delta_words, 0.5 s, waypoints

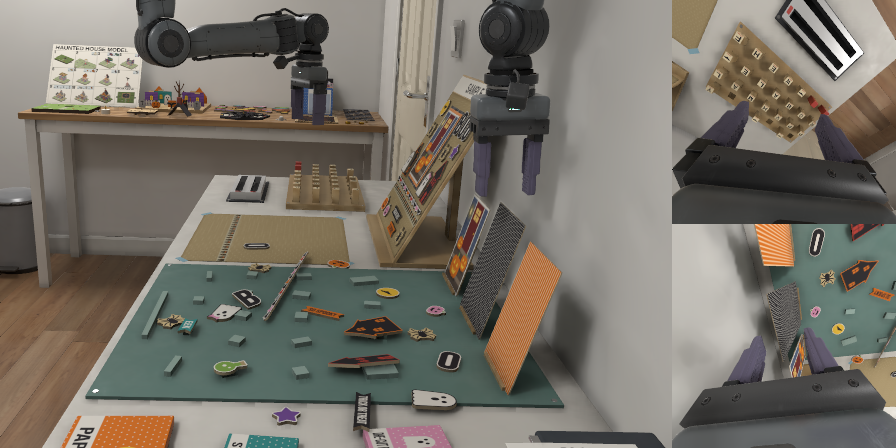R 243 203 900, 6 100 0, -100 6 -4, 55. L -60 222 1648, 0 100 0, -53 0 85, 94. Base. Camera 1214, 1 29 96, 100 -4 0

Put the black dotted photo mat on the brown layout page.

R down 29 away 1 tipright 1 L right 0 B500500500
